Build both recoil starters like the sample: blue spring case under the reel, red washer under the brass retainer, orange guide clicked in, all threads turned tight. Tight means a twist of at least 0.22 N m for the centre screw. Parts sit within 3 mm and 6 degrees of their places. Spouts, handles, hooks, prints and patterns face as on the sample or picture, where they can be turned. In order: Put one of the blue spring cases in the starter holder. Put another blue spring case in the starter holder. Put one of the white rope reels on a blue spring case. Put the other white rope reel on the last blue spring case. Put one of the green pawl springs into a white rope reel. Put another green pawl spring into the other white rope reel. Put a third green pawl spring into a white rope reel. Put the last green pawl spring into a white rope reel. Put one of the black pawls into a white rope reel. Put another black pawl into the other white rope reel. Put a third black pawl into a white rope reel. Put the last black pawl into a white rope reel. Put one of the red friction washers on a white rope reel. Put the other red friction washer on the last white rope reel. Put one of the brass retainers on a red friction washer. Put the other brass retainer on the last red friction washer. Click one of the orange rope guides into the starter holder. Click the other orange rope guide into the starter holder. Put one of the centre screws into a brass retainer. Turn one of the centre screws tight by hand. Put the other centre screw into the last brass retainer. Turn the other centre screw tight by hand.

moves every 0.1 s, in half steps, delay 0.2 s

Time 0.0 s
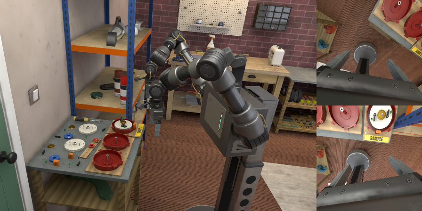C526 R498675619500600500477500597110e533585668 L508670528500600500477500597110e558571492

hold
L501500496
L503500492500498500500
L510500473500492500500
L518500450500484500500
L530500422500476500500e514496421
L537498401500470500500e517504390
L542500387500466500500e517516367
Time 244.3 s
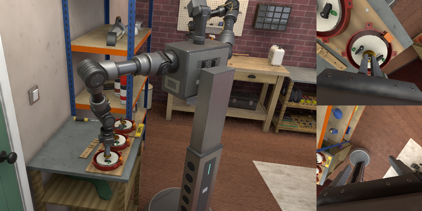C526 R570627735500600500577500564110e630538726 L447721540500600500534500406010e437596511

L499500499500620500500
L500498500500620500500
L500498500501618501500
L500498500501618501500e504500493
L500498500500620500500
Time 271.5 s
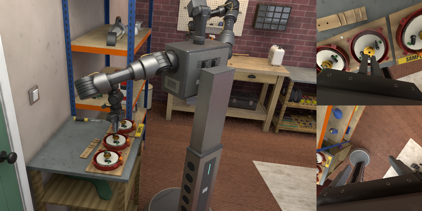C526 R570627735500600500577500564110e630538726 L452712586500600500562500579010e425622535

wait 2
L500502500
L500506500
L501514501
L503522500
L501524499
L499522499
L500516500
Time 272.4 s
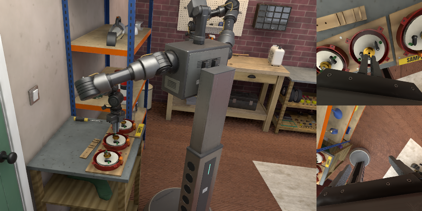C526 R570627735500600500577500564110e630538726 L452714586500600500562500579010e425624535

L501512501
L501508501
hold
hold
hold
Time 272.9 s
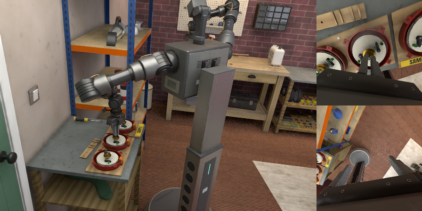C526 R570627735500600500577500564110e630538726 L452718586500600500562500579010e426625536

L500502500
L500504500
L500508500
L500512500
L500512500
L500508500
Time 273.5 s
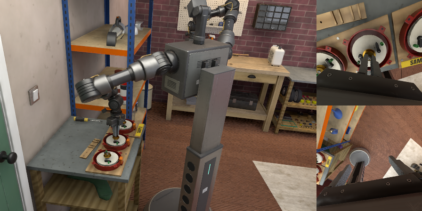C526 R570627735500600500577500564110e630538726 L452719586500600500562500579010e426626536

hold
hold
hold
L500504500500526500500
L500504500500554500500
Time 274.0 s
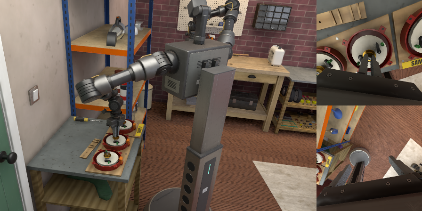C526 R570627735500600500577500564110e630538726 L452720586500600500562500579010e426626536

L500504500500586500500
L500504500500604500500
L500504500500618500500e497496503
L500504500500620500500
L500504500499620499500
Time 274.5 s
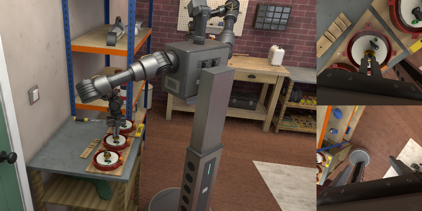C526 R570627735500600500577500564110e630538726 L452720586500600500595500532010e426627535

L500504500499620499500
L500504500500620500500
L499504499500620500500
L499504499500620500500
L497504500500620500500
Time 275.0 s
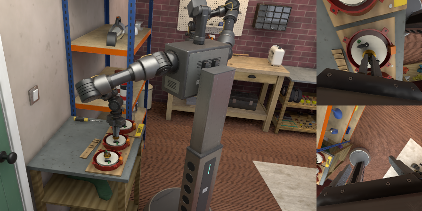C526 R570627735500600500577500564110e630538726 L452720586500600500580500440010e426626536

L497504500500620500500
L497504500500620500500
L497504500500620500500e499498507
L499504501500620500500
L499504501500620500500
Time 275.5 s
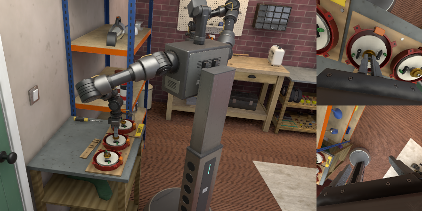C526 R570627735500600500577500564110e630538726 L452720586500600500495500400010e426626536

L499504501501620501500
L499504501501620501500
L499504501500622500500
L499504501500620500500
L499504501500620500500
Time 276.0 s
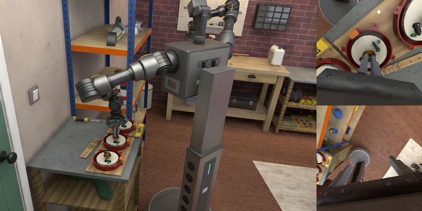C526 R570627735500600500577500564110e630538726 L452720586500600500414500449010e426626536

L499504501500620500500
L499504501500620500500e497498503
L500504503500620500500
L500504503500618500500
L500504503500620500500
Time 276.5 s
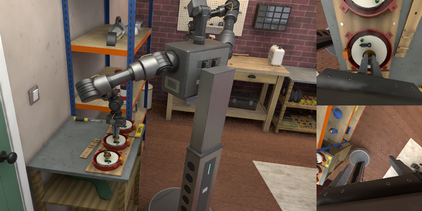C526 R570627735500600500577500564110e630538726 L452720586500600500410500543010e426626536

L500504503501618499500
L500504503501604499500
L501504501500582500500
L501504501500550500500
hold
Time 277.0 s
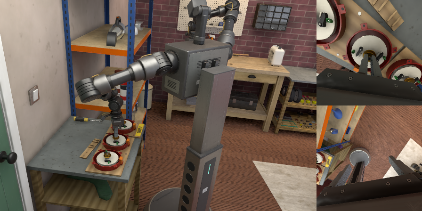C526 R570627735500600500577500564110e630538726 L452720586500600500478500598010e426626536

hold
hold
L501504501500500500506
hold
hold
hold
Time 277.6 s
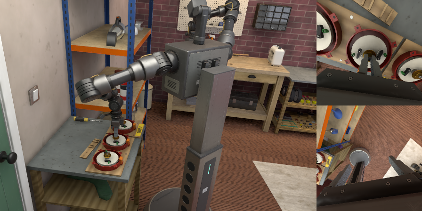C526 R570627735500600500577500564110e630538726 L452720586499600500493500600010e426626536

L499500499500496500500
L499500499500474500500
L500500500500446500500
L500498500500416500500
L500498500500396500500e496494501
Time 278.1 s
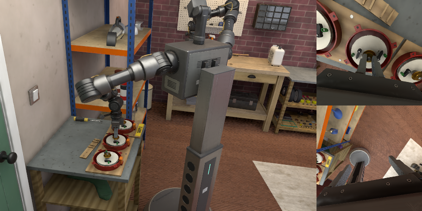C526 R570627735500600500577500564110e630538726 L452721586499600500488500599016e426626536

L500500500500386500500
L500500500500380500500
L500500500500380500500
L500500500500380500500
L500500500500380500500
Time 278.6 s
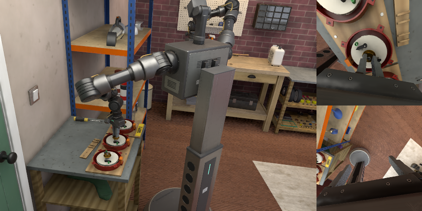C526 R570627735500600500577500564110e630538726 L452721586500600500419500559016e425626537

L503500500500380500500
L501500499500380500500
L500500500501382501500
L499498501501382501500
L500498500500382500500e499496501
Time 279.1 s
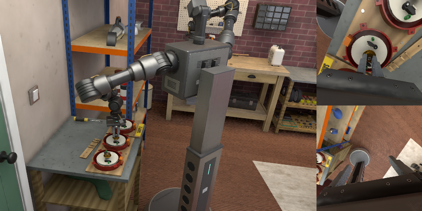C526 R570627735500600500577500564110e630538726 L452721586500600500406500465016e426626536

L501500499500380500500
L500500500500382500500
L500500500500380500500
L500500500500382500500
L500500500500382500500
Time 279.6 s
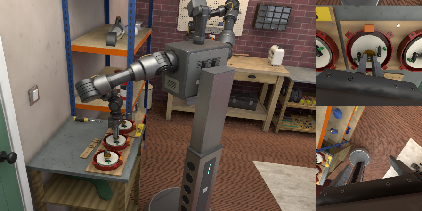C526 R570627735500600500577500564110e630538726 L452721586500600500477500403016e426626536

L500500500500382500500
L500500500500382500500
L500500500500382500500e497496503
L501498501500380500500
L500498500500380500500
